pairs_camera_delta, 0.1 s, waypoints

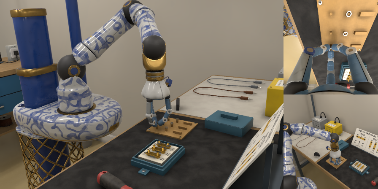R 50 92 912, 5 95 30, 44 25 -86, 6, tips 0 -11 146, 10 6 146, -10 6 146. Base. Camera 402, -5 -95 -31

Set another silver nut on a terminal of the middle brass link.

position x=+0 y=-9 z=-4 rotation rx=+0.1 ry=+0.0 rz=+0.0 grip=-6 thumb thumb_x=+0 thumb_y=+3 thumb_z=-1 index index_x=-5 index_y=-2 index_z=-2 middle middle_x=+5 middle_y=-2 middle_z=-2 | base forward=-1 left=+0 turn_left=+0.0
